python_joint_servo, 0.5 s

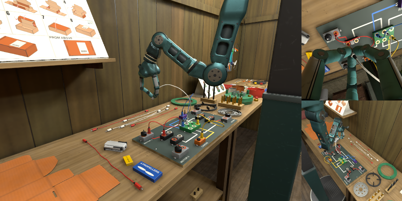R joints -28 3 126 4 -98 167, 363 143 212, -7 -14 -99, -75 -65 14, 6, tips 0 -10 149, 11 6 151, -10 6 151. Torso joints 796. Base. Camera -172 689 396, 69 -68 -27, -71 -71 -3
arm.servo_j([-0.484, 0.055, 2.206, 0.076, -1.709, 2.919])
arm.gripper.move(0.006)
arm.move_thumb(0.000, -0.010, 0.149)
arm.move_index(0.011, 0.006, 0.151)
arm.move_middle(-0.010, 0.006, 0.151)
torso.move(0.796)
base.move(0.000, 0.000, 0.000)

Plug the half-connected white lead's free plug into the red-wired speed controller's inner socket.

arm.servo_j([-0.588, -0.011, 2.021, 0.031, -1.790, 2.864])
arm.gripper.move(0.028)
arm.move_thumb(0.000, 0.011, 0.135)
arm.move_index(-0.026, -0.011, 0.118)
arm.move_middle(0.026, -0.012, 0.118)
